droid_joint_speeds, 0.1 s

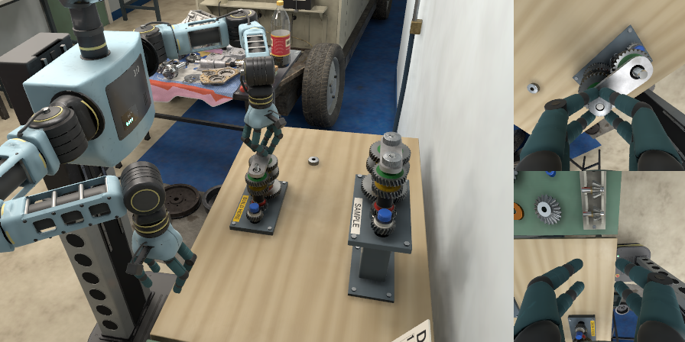R joints 96 102 -93 132 -89 93 32, 323 -385 166, 0 0 -100, -100 5 0, 43, tips 19 -30 131, 19 29 131, -19 30 131, -19 -30 131. L joints 94 31 -91 107 -87 90 -58, 429 66 171, 0 0 -100, -69 -72 0, 0, tips 19 7 129, 19 -8 130, -19 -13 130, -19 15 130. Torso joints 727. Base. Camera 634 -892 828, -18 78 -60, 98 19 -5

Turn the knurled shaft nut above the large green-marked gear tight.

[0.00, -0.01, 0.00, 0.00, 0.00, 0.00, 0.01, 0.61, 0.000, 0.000, 0.000, 0.000, 0.000, 0.000, 0.000, 0.000, 0.000, 0.000, 0.000, 0.000, -0.05, 0.00, 0.05, 0.00, -0.04, 0.04, -1.97, 1.00, 0.000, 0.000, 0.000, 0.000, 0.000, 0.000, 0.000, 0.000, 0.000, 0.000, 0.000, 0.000, 0.000, 0.000, 0.000, 0.00]
